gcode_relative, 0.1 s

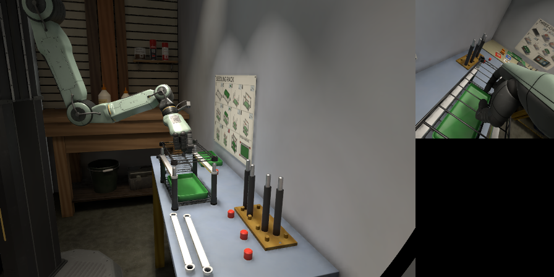R 616 2 170, 12 7 -99, 50 -87 0, 13, tips 23 33 129, 23 77 131, 8 54 76, -13 51 67. Base. Camera 803 -1016 476, -9 97 -23, 99 10 2

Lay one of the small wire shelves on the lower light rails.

G91 G1 X0.6 Y0.1 Z-4.7 A0.0 B0.0 C0.0 S0.0
